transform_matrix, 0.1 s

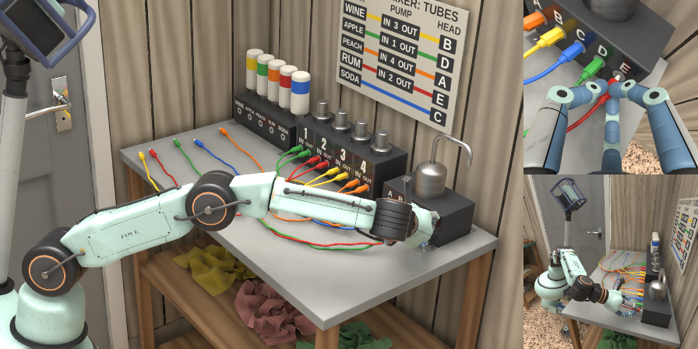R 687 -375 56, 78 33 -53, 30 -94 -15, 6, tips 0 -12 146, 5 3 143, -12 10 147. Base. Camera -453 -1343 975, 51 71 -48, 82 -58 1
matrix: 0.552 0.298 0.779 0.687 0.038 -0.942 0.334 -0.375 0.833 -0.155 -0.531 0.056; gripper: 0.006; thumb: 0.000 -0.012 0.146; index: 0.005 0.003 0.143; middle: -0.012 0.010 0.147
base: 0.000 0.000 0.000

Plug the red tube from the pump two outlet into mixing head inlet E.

matrix: 0.546 0.299 0.782 0.689 0.131 -0.953 0.273 -0.372 0.827 -0.047 -0.560 0.056; gripper: 0.000; thumb: 0.000 -0.004 0.142; index: 0.002 0.001 0.141; middle: -0.002 0.002 0.141
